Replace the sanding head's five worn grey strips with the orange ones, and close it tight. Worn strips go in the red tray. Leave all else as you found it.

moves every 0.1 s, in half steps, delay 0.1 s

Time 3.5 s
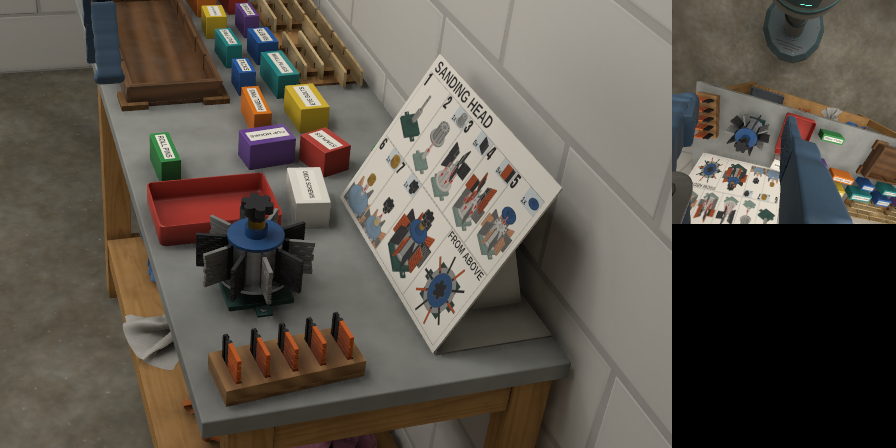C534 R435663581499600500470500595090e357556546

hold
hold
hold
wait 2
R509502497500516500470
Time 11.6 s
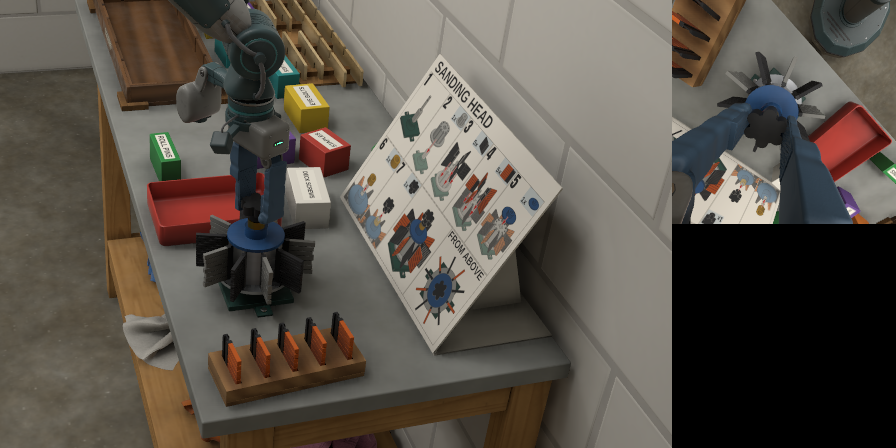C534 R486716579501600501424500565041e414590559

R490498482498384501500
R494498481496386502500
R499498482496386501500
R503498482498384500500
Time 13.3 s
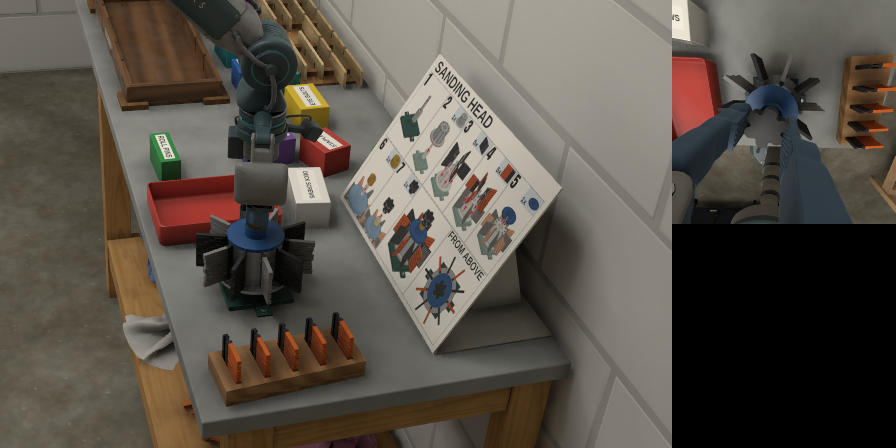C534 R491716570499600500505500400041e416592554

R498498502500502500500
R494498498500516500500
R488498493500540500500
R482496494500570498500
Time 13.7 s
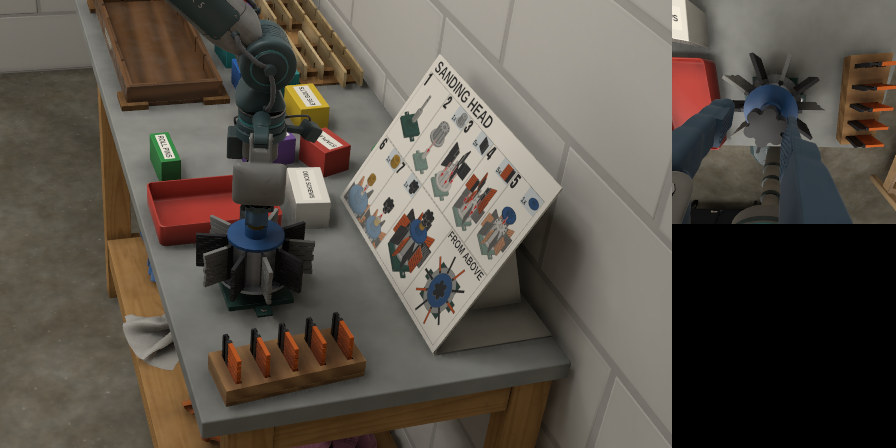C534 R490716570500600500501500400060e416592554

R476496500500598498500
R474498510500614500500
R476498519500618500500
R482498523500618500500
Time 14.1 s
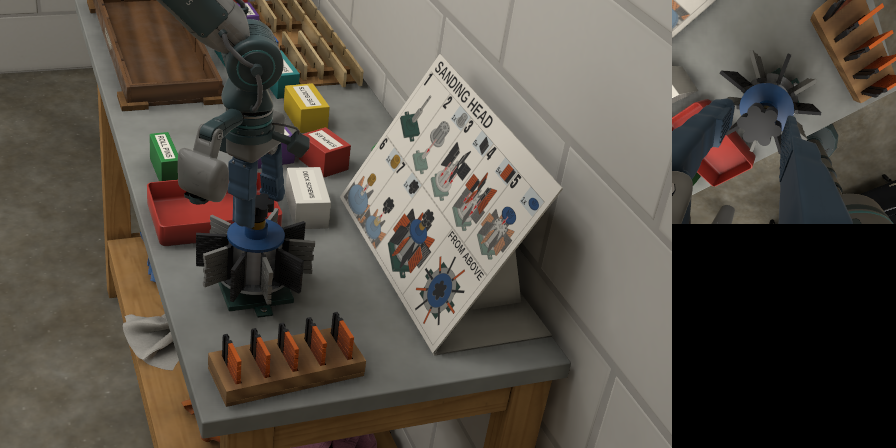C534 R486716570500600500440500420060e414589554

R486496525500618500500
R491498525502620501500
R498498529502620501500
R504498528500618500500
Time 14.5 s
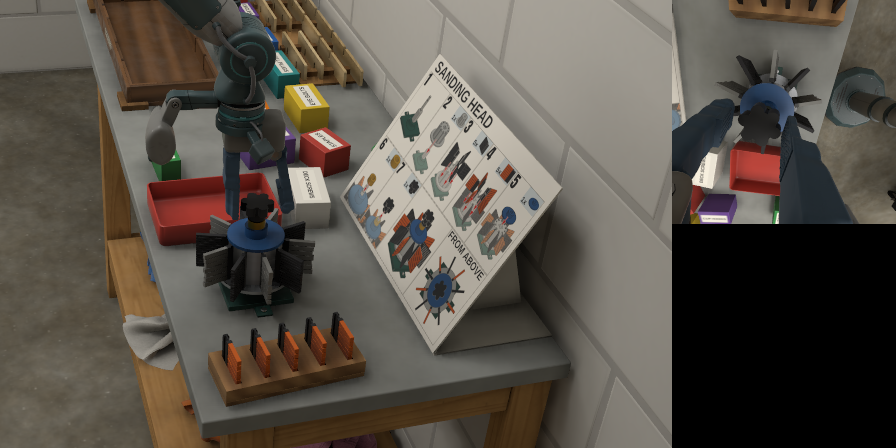C534 R483716575500600500400500493060e413588557

R510498527500618498500
R513496523501618497500
R516496518502618499500
R521498513501618499500
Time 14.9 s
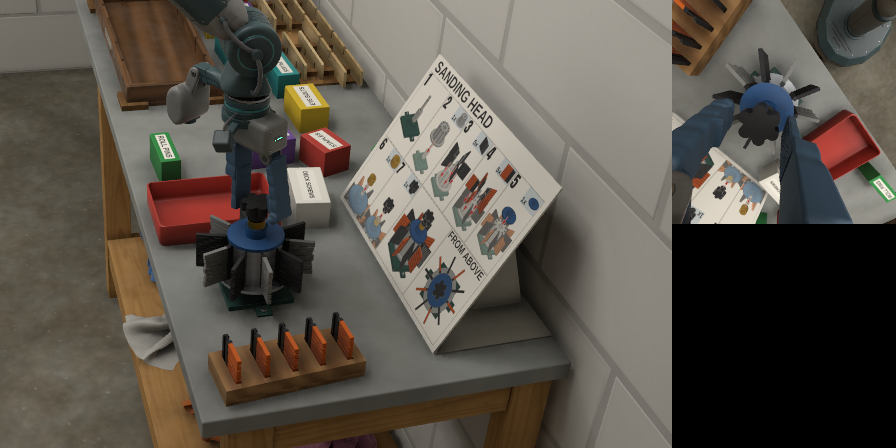C534 R486716581500600499430501572060e414590560

R526498507501620498500
R527498501501620498500
R525498493502618498500
R523498488502618500500
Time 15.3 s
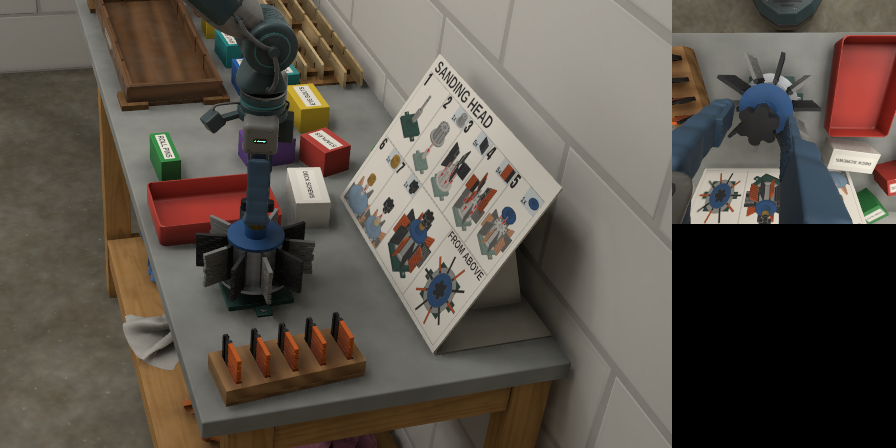C534 R491716583500600499510501600060e416594561

R522496485502618499500
R519498480499618498500
R513496475499618499500
R507496473500618497500
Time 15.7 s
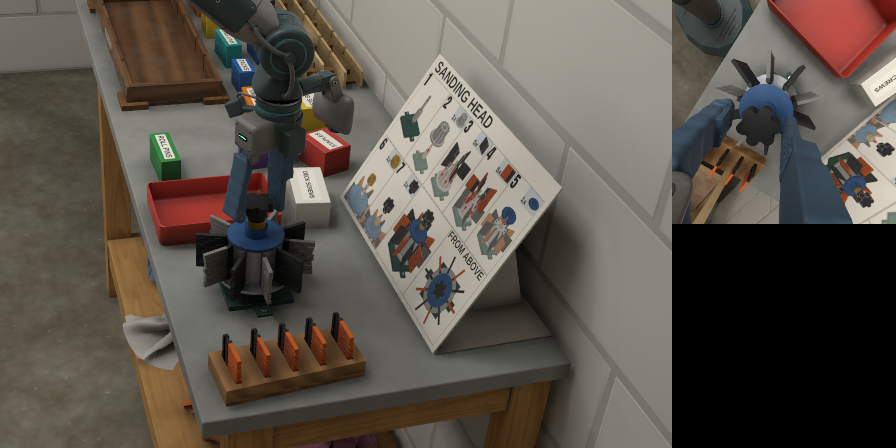C534 R496716579499600500582501557060e419597559

R501496472501618498500
R494498477500608498500
R488498484500586500500
R484498493498556500460
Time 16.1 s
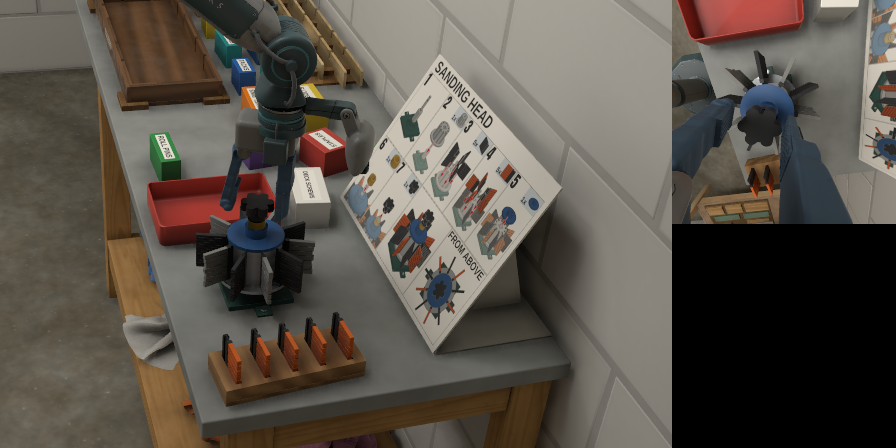C534 R497716574500600501597500477060e419596556

R490496497498526501460
R496498500500506500460
R497498499500498500460
R499498498500498500490
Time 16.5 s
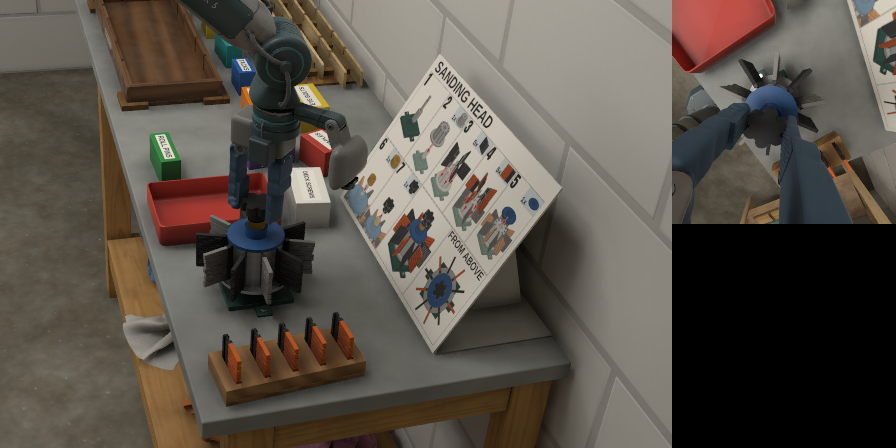C534 R495716573500600500588500453042e419595556

R499498498500500500490
R499498503500486500490
R501498506500460500500
R502498513500428500500
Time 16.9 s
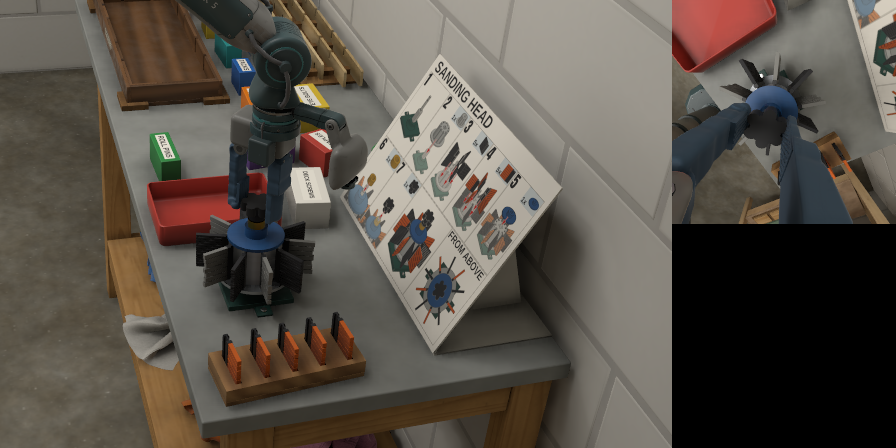C534 R495716573500600500590500456042e419595556

R500498517500402500500
R496498519500388500500
R492498520500382500500
R488498520500380500500
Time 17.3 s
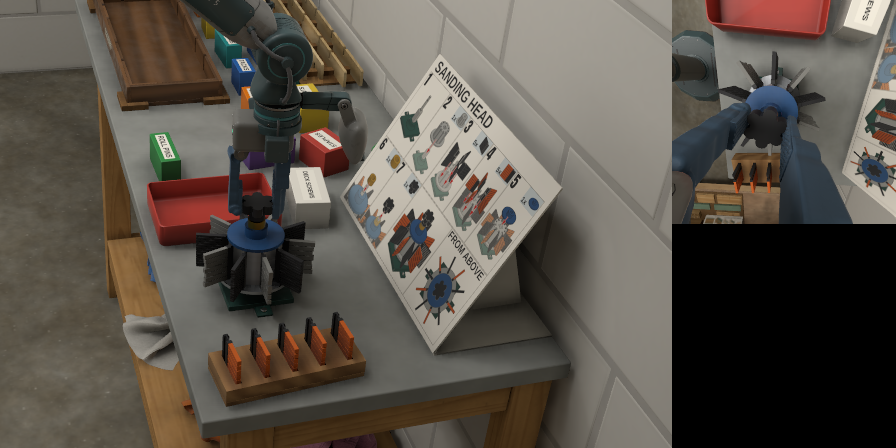C534 R495716577500600500598500519042e419596558

R486498518500382500500
R482498514500382500500
R479498510498382501500
R478498505498382501500
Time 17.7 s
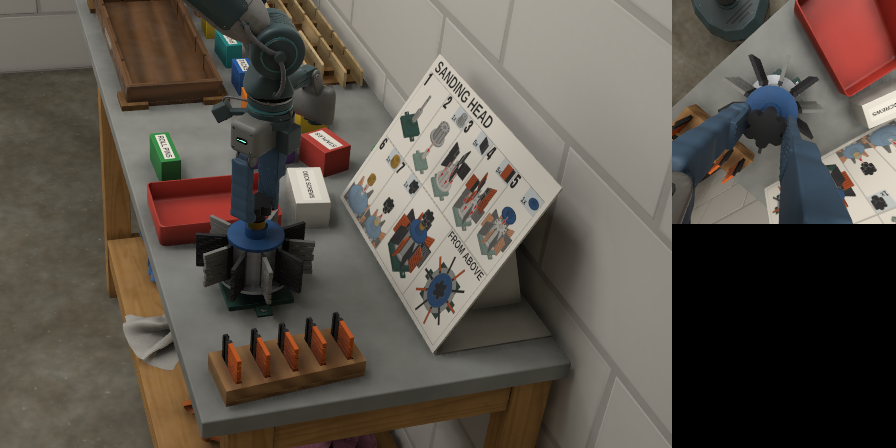C534 R493716580500600500549500587042e417594559

R478498502499382502500
R478498498498380502500
R479498493498380502500
R482498491499380502500
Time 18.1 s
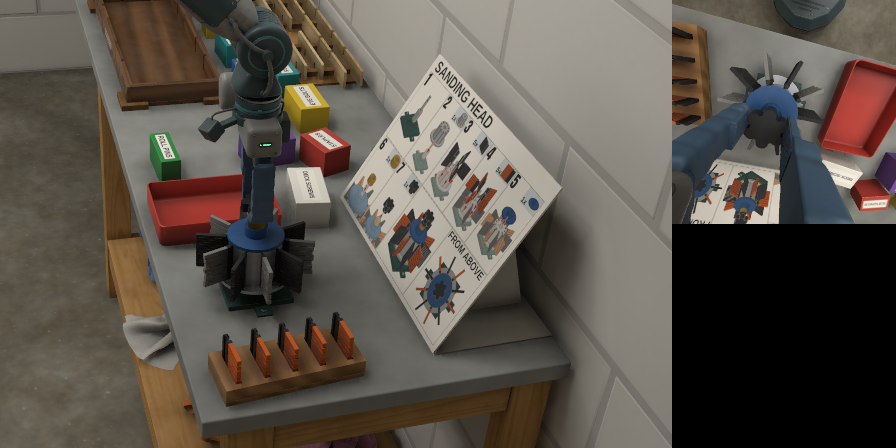C534 R488715580500600500465500594042e415592559

R484498487499382502500
R487498484499382501500
R491498482498380501500
R496498482498380501500
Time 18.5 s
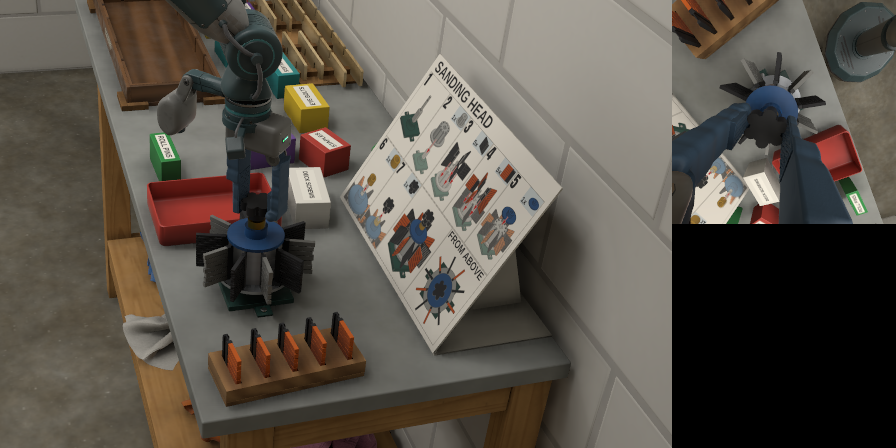C534 R485715577500600501406500535042e414589558

R500498482498382500500
R503498484498382500500
R507498485498380499500
R511498488498380499500
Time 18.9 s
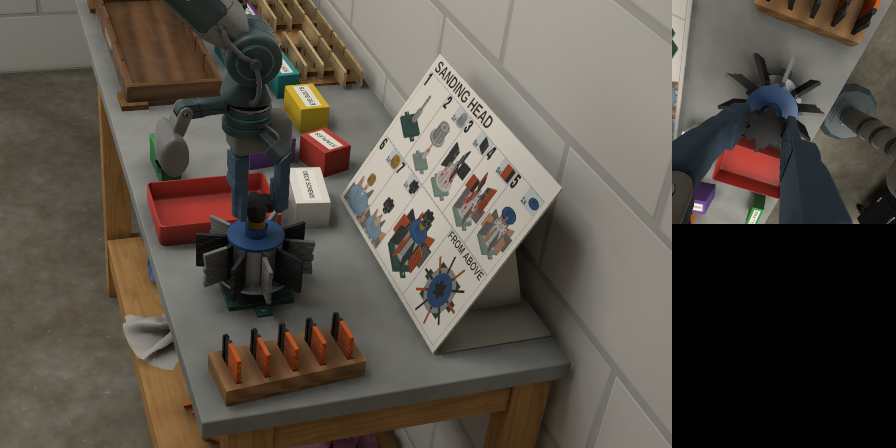C534 R486715573500600501413500451042e414589555

R514498491499382499500
R514498495499394498500
R510498498499414498500
R506498501498442498500
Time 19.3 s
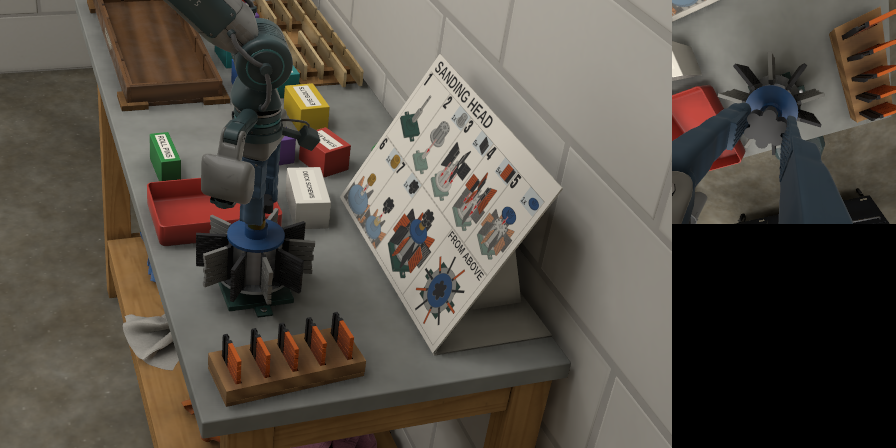C534 R489715570499600501478500402042e416591554

R500498500498472498500
hold
hold
R496498500498502500518
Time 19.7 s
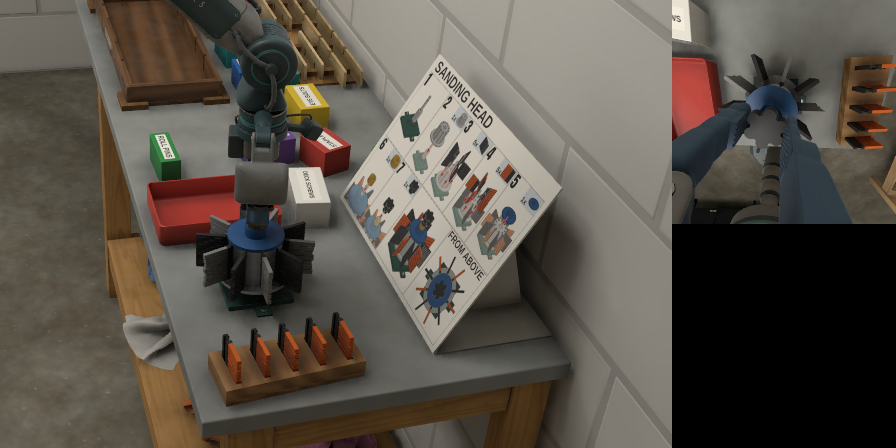C534 R491715570500600501505501400042e416592554

hold
hold
R496498502
hold
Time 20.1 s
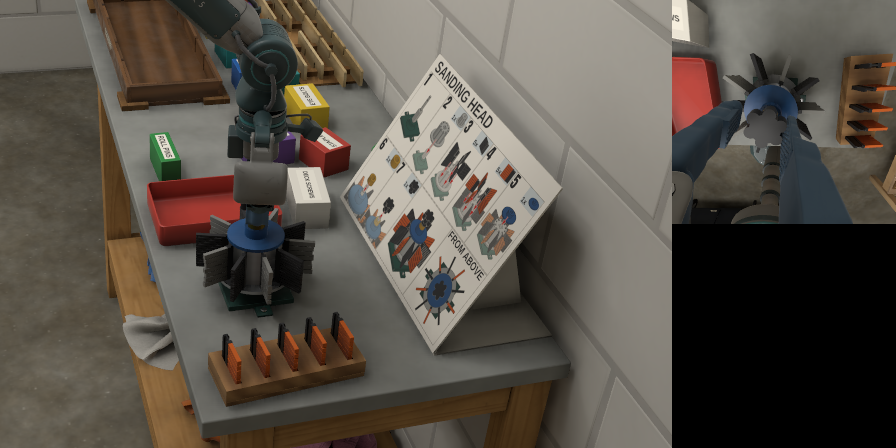C534 R491715570499600500504500400060e416592554

hold
R496498500500504500500
R490498496500526498500
R484496491500554498500
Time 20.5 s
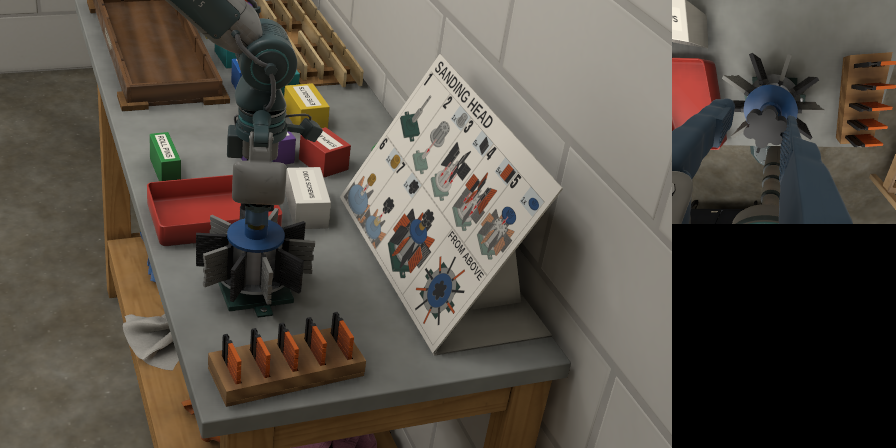C534 R490716570500600500501500400060e416592554

R478496497500584500500
R475498506500606500500
R475498514500618500500
R478496522500620500500
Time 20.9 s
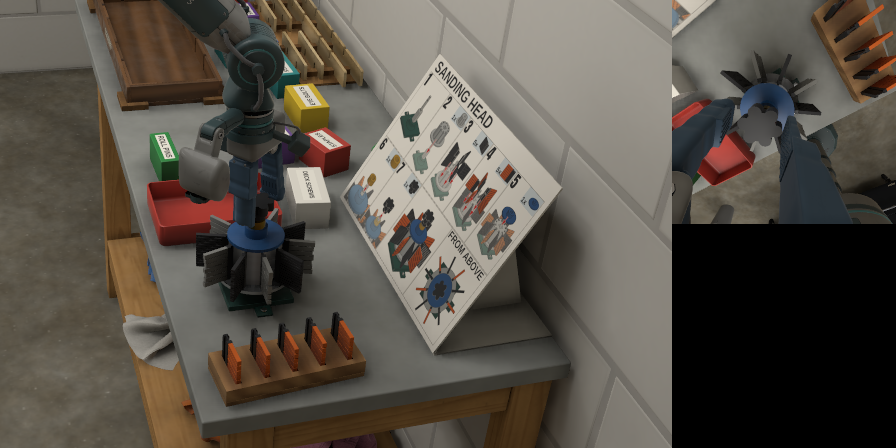C534 R486715570500600500441500419060e414589554

R483498523501618499500
R489498526501618498500
R495498528502618501500
R499498528502618500500
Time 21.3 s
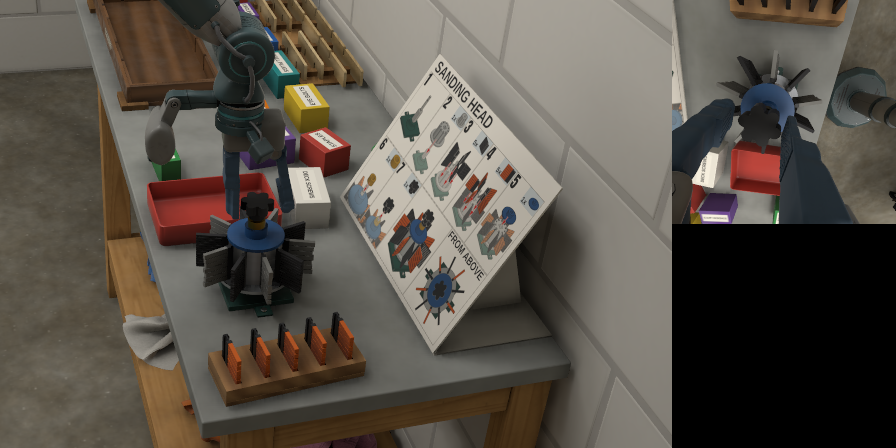C534 R484715575501600500400501493060e412588557

R507498526500620500500
R512496524500620500500
R517496520502618499500
R521498516502618499500
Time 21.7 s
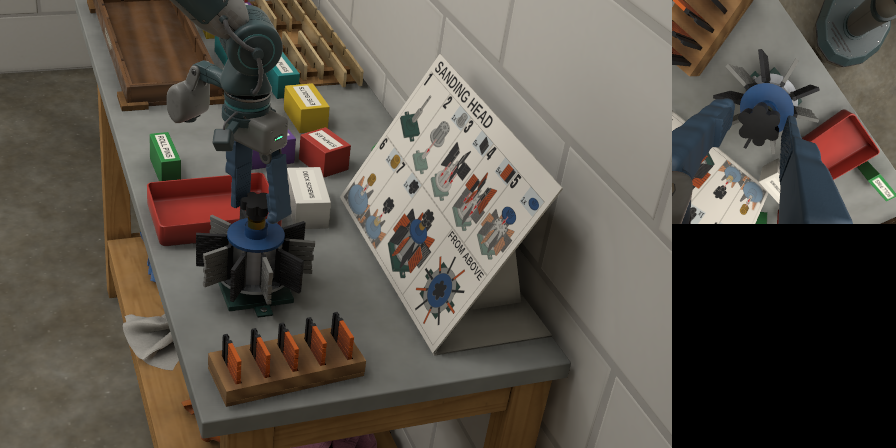C534 R486715581500600499430500572060e413590560

R523498510501618498500
R524498505501618498500
R525496498500618498500
R526498491500620498500
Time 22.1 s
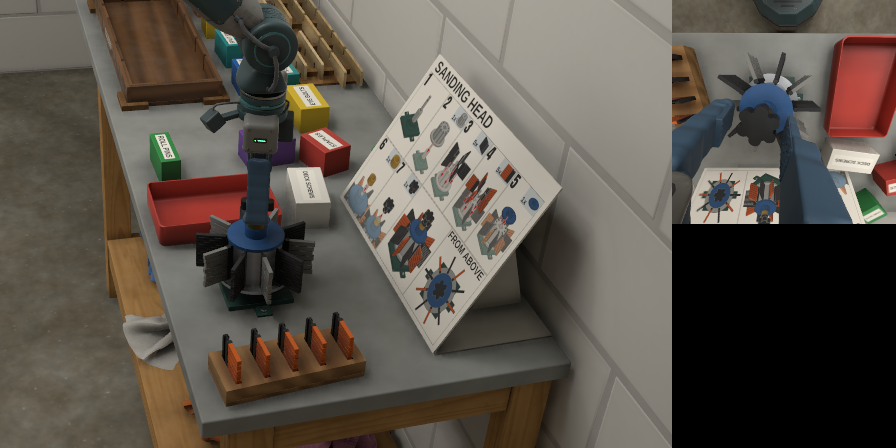C534 R491715583500600500509500600060e416593561

R524498485502620498500
R519498483502618499500
R513496478502618499500
R510496474499618499500
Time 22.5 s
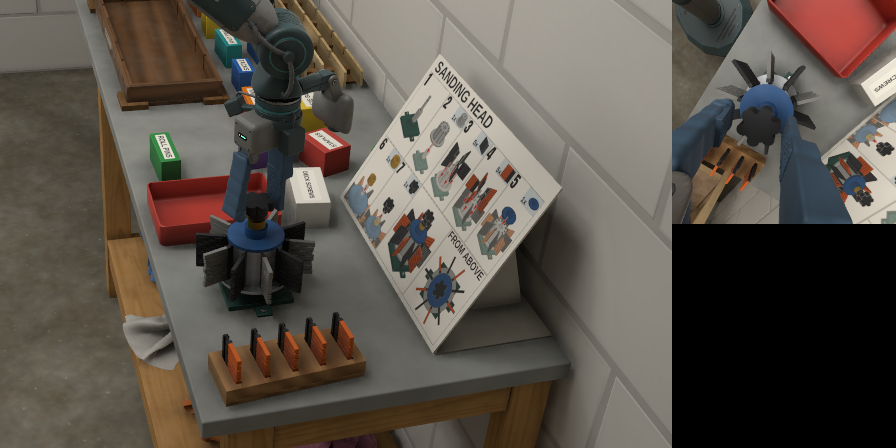C534 R496715580499600500582500557060e419596559

R506496473499618497500
R499498475501614498500
R490498479500596500500
R484498486500574500460
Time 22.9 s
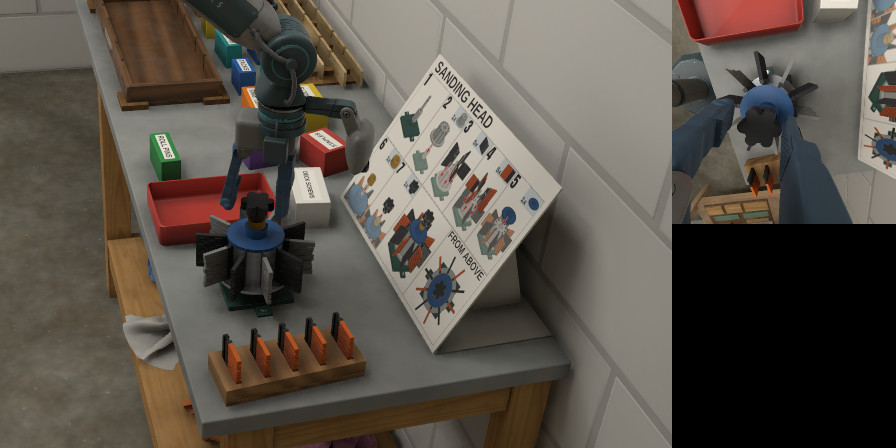C534 R497715574500600501597500477060e419596557

R488496495499540498460
R493496499499514498460
R496498502498502501460
R498498501498494501490
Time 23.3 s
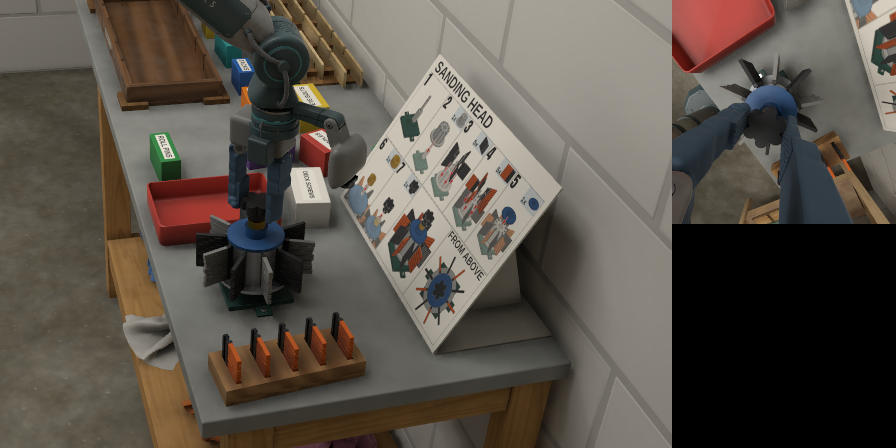C534 R495715573500600500588500453042e418594556

R498498505500472500490
R501498511500446500490
R500498515500416500500
R497498520500394500500
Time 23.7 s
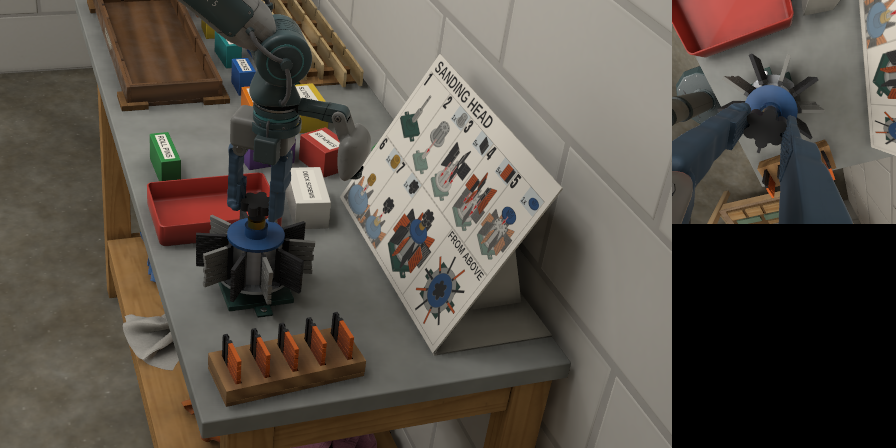C534 R496715574500600500598500478042e418595556

R492498521500382502500
R490498521500380502500
R486498518499382502500
R482498515499382502500
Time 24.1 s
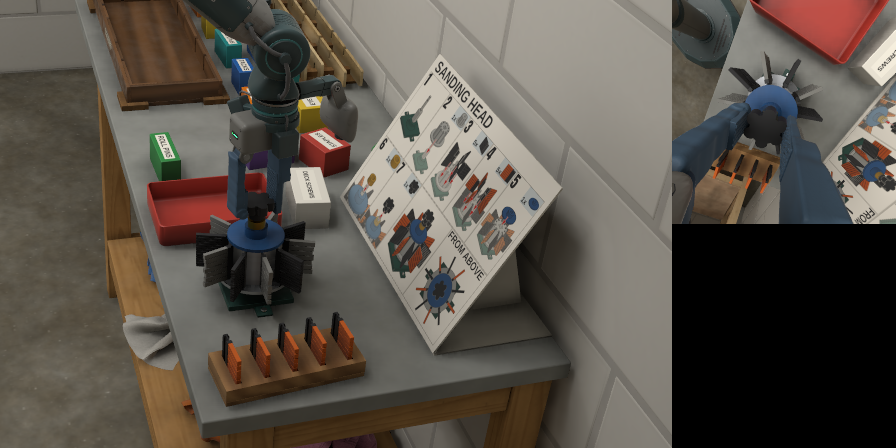C534 R495715579500600500581500559042e418595558

R479498511499382501500
R479498508500382503500
R477498503499382503500
R478498500498380502500
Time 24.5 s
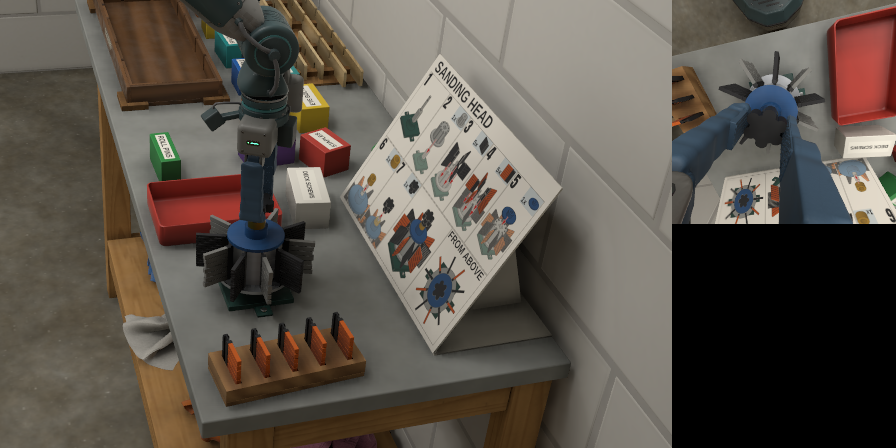C534 R491715581501600501508499600042e416593559

R478498495498380502500
R480498491498382501500
R482498486497382501500
R487498484497380500500
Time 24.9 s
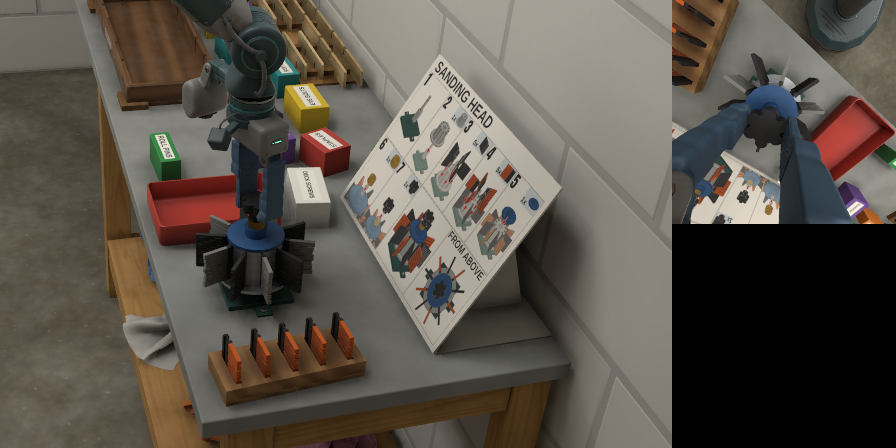C534 R486715579500600501429499571042e414590559

R491498482497380500500
R493498481497382499500
R500498482498382499500
R504498482498380498500
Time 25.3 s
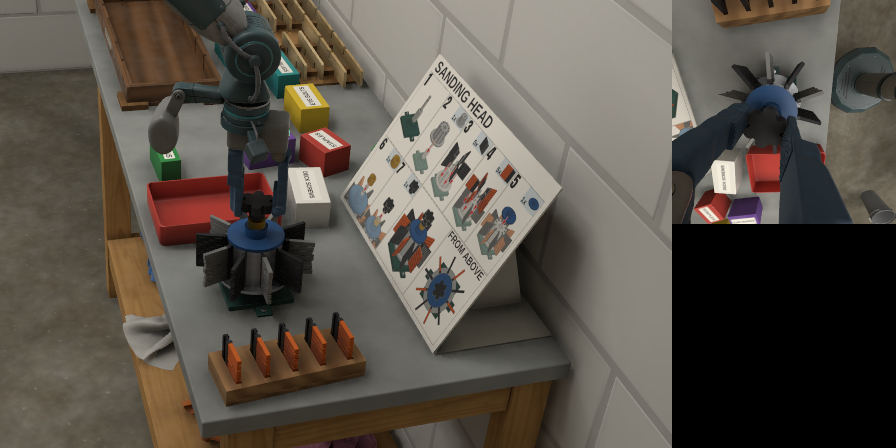C534 R485715575499600501400500492042e413589557

R507498483498380498500
R511498485498382499500
R514498491498382499500
R516498494499384499500
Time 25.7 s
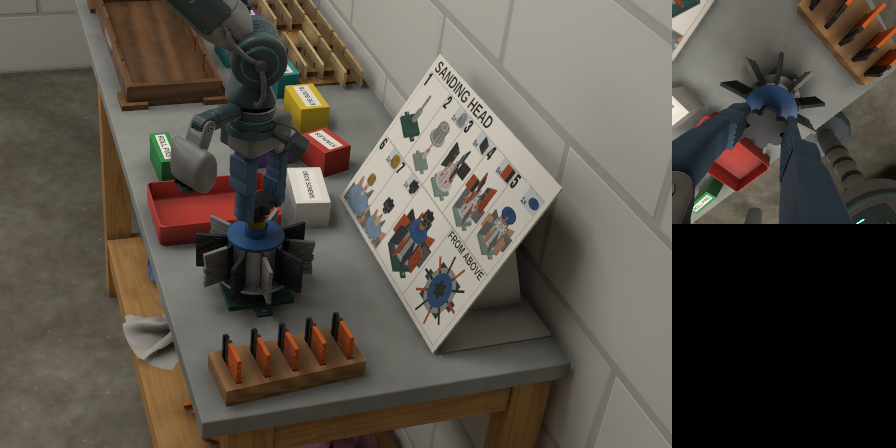C534 R487715571499600501441500419042e414590555

R514498497499402498500
R511498501499426498500
R504498501500460498500
R500498502500486498500
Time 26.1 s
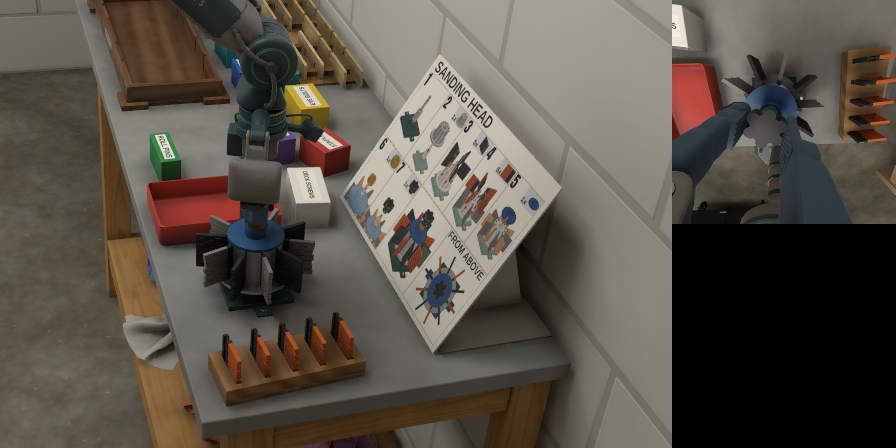C534 R491715570499600500502500400042e416591554

hold
hold
R496498502500500498518
hold
hold
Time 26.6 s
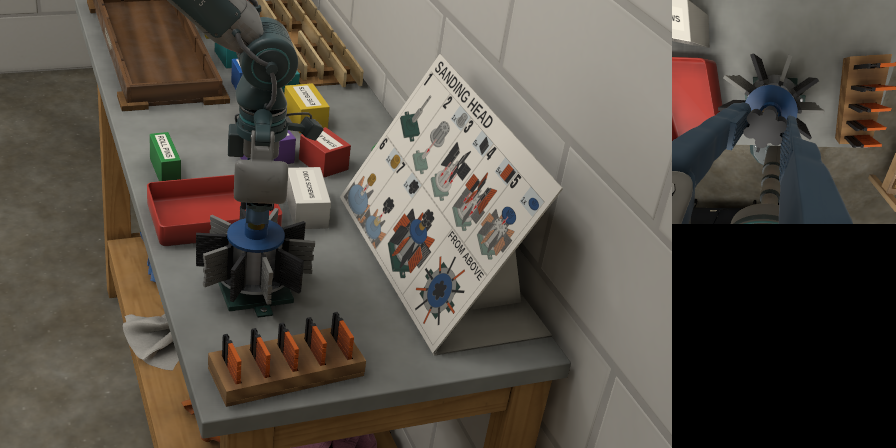C534 R491715570499600500504500400042e416591554

hold
hold
hold
R496498502500506500500
R492498498500528500500
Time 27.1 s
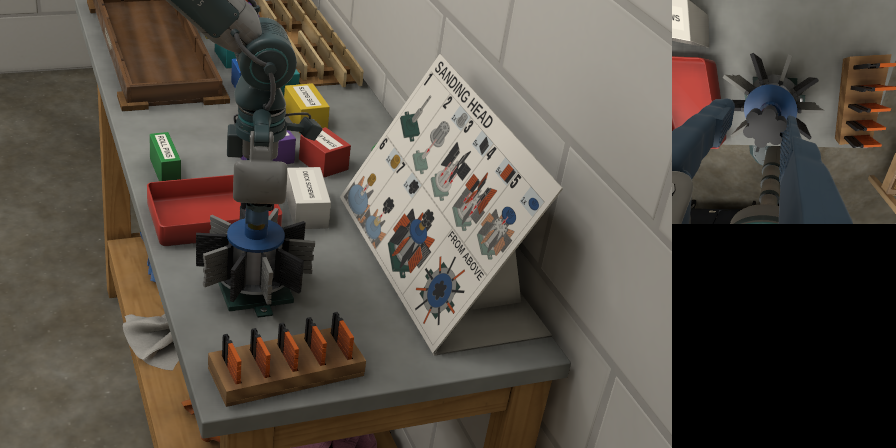C534 R491715570500600500504500400060e416591554

R484498493500554500500
R478496497500584500500
R475496506500608500500
R475498514500618500500
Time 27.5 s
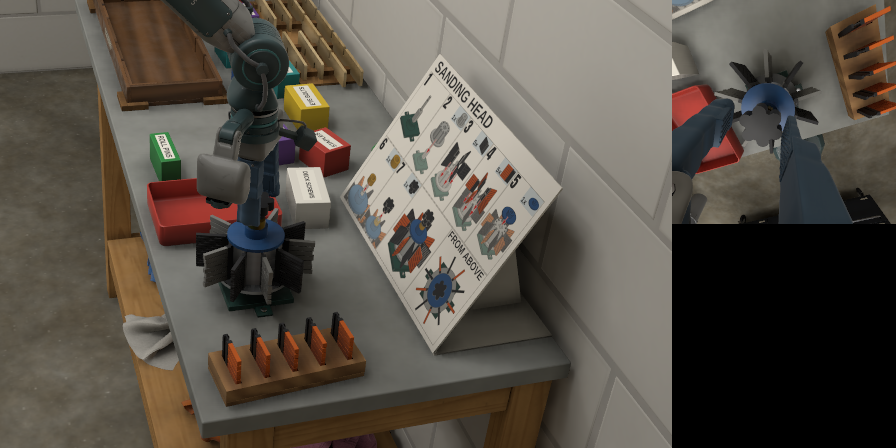C534 R487715569500600500459500409060e415590554

R477498520500618500500
R482496525500618500500
R489496526500620500500
R495498526500620500500
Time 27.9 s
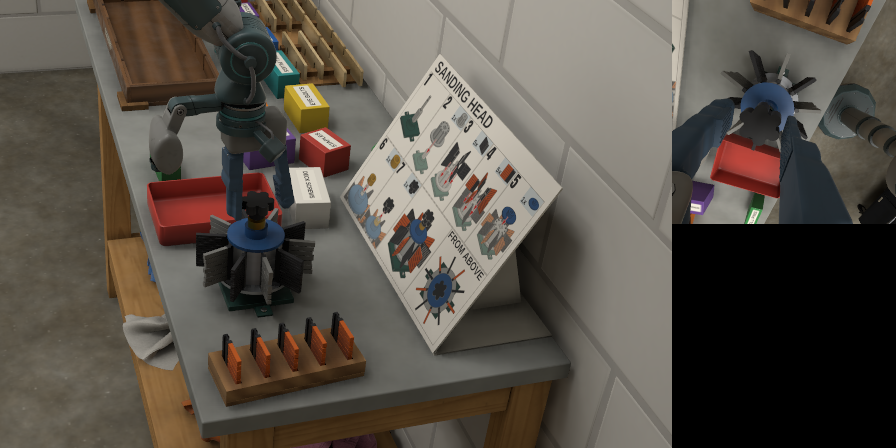C534 R484715574500600500404500472060e412588556

R501498529500618500500
R507498528500618500500
R510498524502618500500
R516498519501618497500
